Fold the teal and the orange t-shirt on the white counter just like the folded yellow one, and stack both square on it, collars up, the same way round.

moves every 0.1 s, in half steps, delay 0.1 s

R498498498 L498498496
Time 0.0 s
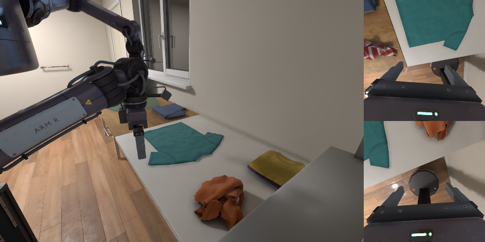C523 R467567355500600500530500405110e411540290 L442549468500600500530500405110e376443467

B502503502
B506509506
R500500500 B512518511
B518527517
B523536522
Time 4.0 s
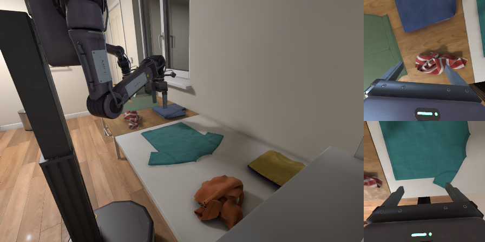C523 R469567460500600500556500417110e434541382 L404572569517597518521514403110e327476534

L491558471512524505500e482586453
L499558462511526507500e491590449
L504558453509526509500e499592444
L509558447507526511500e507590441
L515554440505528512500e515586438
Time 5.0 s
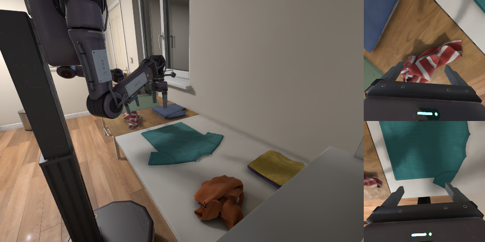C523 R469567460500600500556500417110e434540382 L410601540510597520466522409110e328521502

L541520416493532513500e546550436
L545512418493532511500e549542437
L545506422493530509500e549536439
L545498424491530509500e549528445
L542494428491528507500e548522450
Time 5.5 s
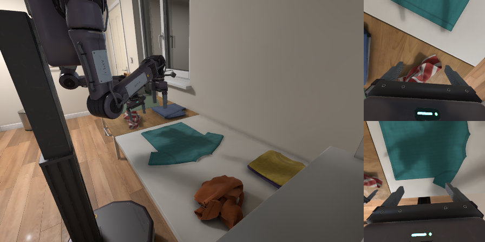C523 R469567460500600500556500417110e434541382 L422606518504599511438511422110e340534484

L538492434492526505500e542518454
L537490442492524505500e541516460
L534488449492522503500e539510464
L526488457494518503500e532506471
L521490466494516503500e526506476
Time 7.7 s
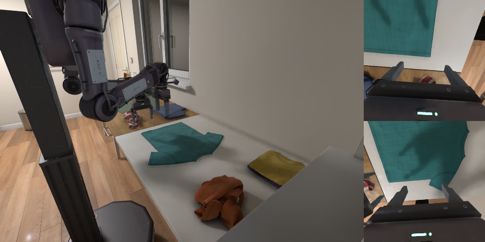C523 R473577453500600500556500417083e431540376 L435604496500600500417500445101e354539469

R515550463500500500472 L497510494500500500460
R511544465 L497510494500500500461
R507540467 L497510494
R505538467500486498500 L498510496
R501536470502472498500 L497512494
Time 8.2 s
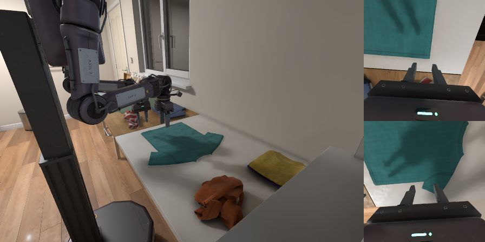C523 R477589443500600500557500418048e426539370 L435607495500600500417500445040e353539472

R497534470502468500500 L499512494
R493532468500468500500 L498510496
R491530469500466500500 L498510496
R489528467500466500500 L498510496
R487526469500468500500 L498510496
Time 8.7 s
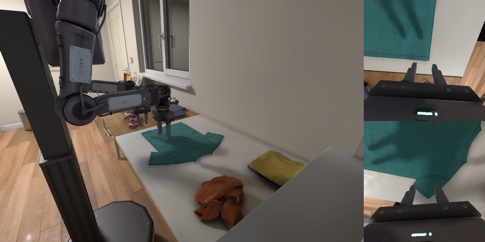C523 R476599435500600500580500439048e420538365 L434610494500600500417500445040e352538475

R485524471500468500500 L498510496
R484524473500468500500 L500510496
R484524477500468500500 L500510498
R484522479500466500500 L498510498
R484518481500466500500 L498512496
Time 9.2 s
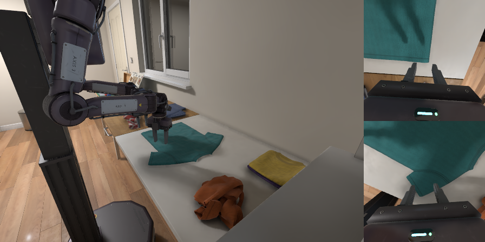C523 R472606428500600500594500467048e417536359 L434613493500600500417500445040e352538478

R482516482500468500500 L500512496
R480514482500468500500 L498510498
R480512484500466500500 L498510498
R480510484500466500500 L498510498
R478510484502468500500 L500510500
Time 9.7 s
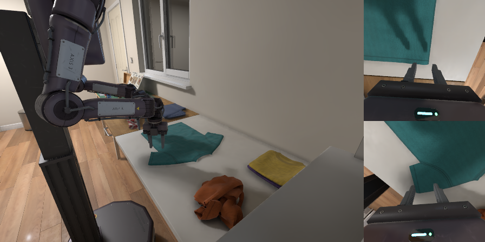C523 R467610423500600500600500499048e417534353 L434616493500600500417500445040e352538481

R480510484500468500500 L500510500
R482510483500468500500 L498510498
R483512485500468500500 L498512498
R483514487500466500500 L500512500
R487516489500466500500 L498510500
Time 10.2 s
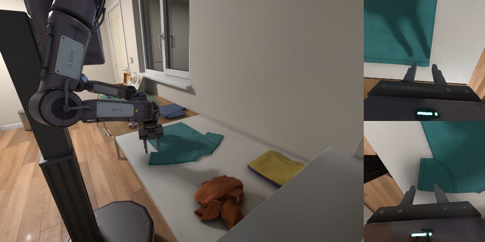C523 R462613419500600500596500529048e420532346 L434620493500600500417500445040e352538483

R489518493500468500500 L498510500
R491522495500470500500 L500510498
R496536498502476500500 L500510498
R498544498502486500500 L498510500
R500530498 L498506500
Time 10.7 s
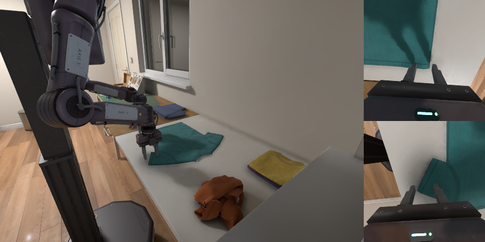C523 R460621418500600500584500554048e429531343 L434623493500600500417500445040e353538485

hold
R496498500500500500500
hold
R498500498 L498500498
R500502498 L498502498
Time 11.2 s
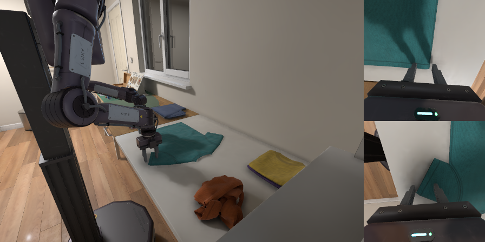C523 R460623418500600500583500555048e432531343 L434623493500600500417500445040e353538485

R500506500 L500504500
R500506500 L500506500
R498506500 L498506500
R498506500 L496504498
R498506498 L498502498
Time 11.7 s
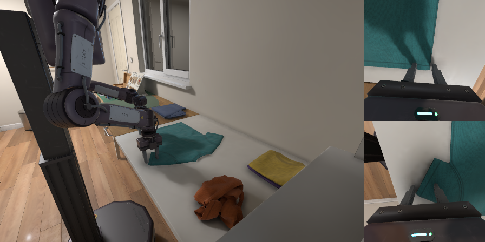C523 R460625418500600500584500555048e432531343 L434625493500600500417500445040e353538486

R498504498 L498502498
R498504500 L500504500
R498506500 L500504500
R498506498 L498504500
L498504500
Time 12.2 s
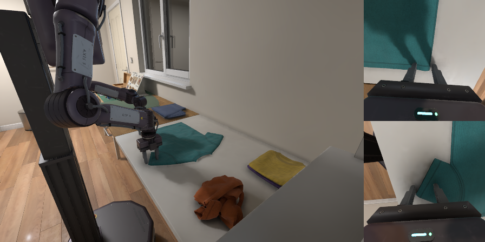C523 R460626418500600501584499555048e433531343 L434626493500600500417500445040e353537486

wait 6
R498504498 L498504500
hold
L498506500
hold
hold
hold
hold
hold
R498504498498500502497 L496504500500500502497
hold
hold
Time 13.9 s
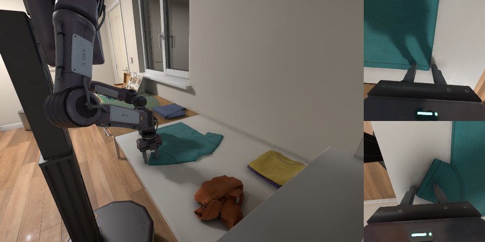C523 R460626418500600501584499555048e433531343 L434626493500600501417501445040e353537487

hold
L496504498498500500497
R498504496500500500497
L496506498500500502497
R496504496498500500497 L496506498500500502500
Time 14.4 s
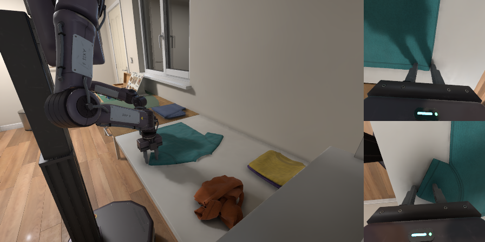C523 R460626418501600501584499555042e433531343 L435626493501600501417501445034e353537487

L496506496498500502497
R498506496498500502497
L494504497500500502497
R496506496498500502497
L496506498498500500497
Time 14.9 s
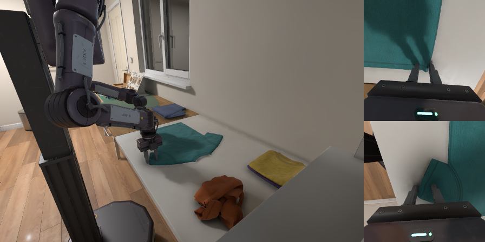C523 R460626418501600501584499555036e433531343 L435626493500600501417501445025e354537487

R496506496498500500497
L496506496498500502497
R496504496498498502497 L496506498
R496506496 L494506499500500502497
R496506496500500502497 L494504497
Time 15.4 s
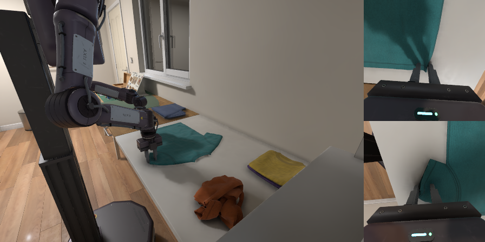C523 R460626418501600500583499555028e434531343 L435626493500600501417501445019e354537486

L494504497500500500497
R495506494498500502497
L496506498498500502497
R496506496498500500497
L496506498500500502497
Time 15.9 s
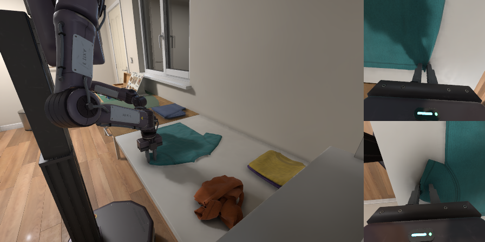C523 R460626418500600501583499555022e433531343 L435626493501600501417501444012e353537487

R496508496498500502497
R496506496 L496506496498500500497
R495506494498500502497
hold
R496506496500500500497
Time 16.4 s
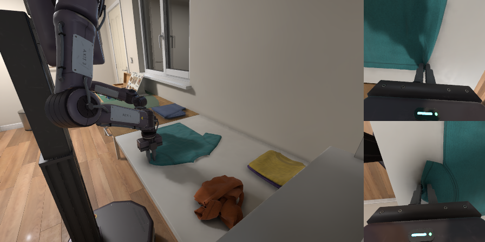C523 R460626418500600500583499555014e433531344 L435626493501600501417501444005e353537487

hold
R495506494498500502497 L494506499500500502508
hold
R496506496498500500497
hold
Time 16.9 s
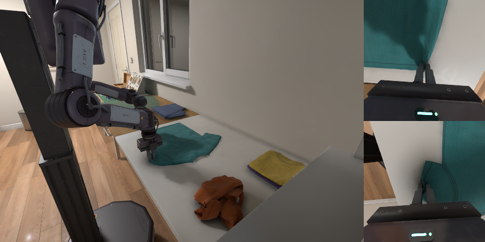C523 R460626418500600501583499555009e433531343 L435626493500600501417501444005e354537487

L496508498
hold
L496506498
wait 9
L496508498
hold
hold
R498488496498500502497 L496500498498502500492
R500470498498498504500 L496492498496502502500
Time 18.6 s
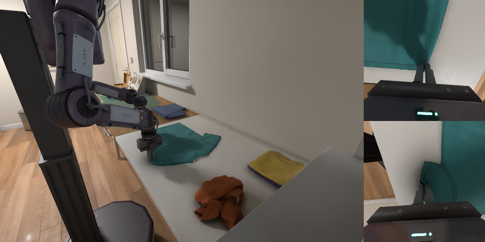C523 R460626418501600500584499555004e434531343 L435626493500600501417501444006e354537487

R506460503 L498486500
R507458505 L500484502498500502500
R511460507498500502500 L502482502498500502500
R515462511 L504482502498500504500
R517462513498500502500 L506484503498500504500
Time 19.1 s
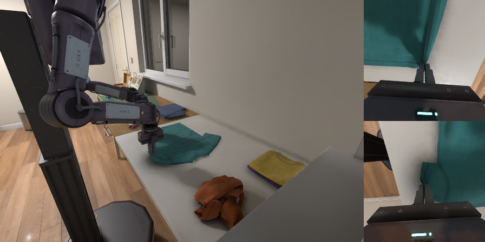C523 R462616419498600500583502556003e427532346 L435623494498600498417498445004e355538483

R519464514496500502500 L507486505496500504500
R524466516496500502500 L507486505497500506500
R526468518498500504500 L507486505497500506500
R528472520498500504500 L509486505497500506500
R530474519496500502500 L509488505497500506500
